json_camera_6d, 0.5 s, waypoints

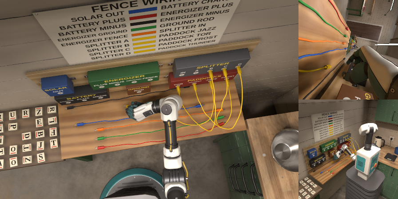R -88 36 1253, -66 -35 66, -62 75 -23, 14, tips 15 27 124, 15 67 125, 6 43 74, -10 41 66, -21 39 59. Base. Camera 1293, 0 -27 -96
{"arm": {"position": [-0.088, 0.036, 1.253], "rotation": [0.413, 0.565, 0.714, -0.625, 0.746, -0.230], "gripper": 0.014, "thumb": [0.015, 0.027, 0.124], "index": [0.015, 0.067, 0.125], "middle": [0.006, 0.043, 0.074], "ring": [-0.010, 0.041, 0.066], "little": [-0.021, 0.039, 0.059]}, "base": [0.000, 0.000, 0.000]}

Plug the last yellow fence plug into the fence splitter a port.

{"arm": {"position": [-0.090, 0.028, 1.298], "rotation": [0.435, 0.545, 0.717, -0.587, 0.775, -0.233], "gripper": 0.014, "thumb": [0.015, 0.027, 0.124], "index": [0.015, 0.067, 0.125], "middle": [0.006, 0.043, 0.073], "ring": [-0.010, 0.041, 0.066], "little": [-0.021, 0.039, 0.059]}, "base": [0.000, 0.000, 0.000]}
